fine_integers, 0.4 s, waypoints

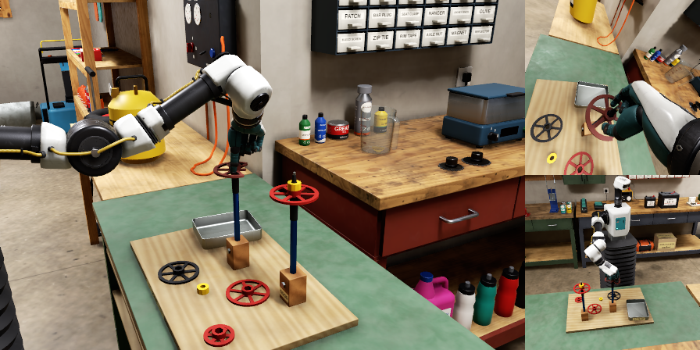R 655 -241 286, -13 11 -99, 62 79 0, 23, tips 15 20 124, 15 73 125, 7 43 74, -10 40 66, -21 39 59. Base. Camera 129 -1136 650, 52 78 -35, 83 -56 -1
65505,-24084,28608,-9761,-28138,-831,2302,1478,2034,12440,1483,7326,12545,656,4345,7406,-1014,4013,6594,-2098,3927,5926,0,0,0

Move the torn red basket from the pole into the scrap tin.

65494,-24058,28567,-9759,-28143,-841,1576,1478,2534,12440,1483,6826,12545,653,4349,7420,-1019,4013,6599,-2142,3939,5906,-6,-18,0
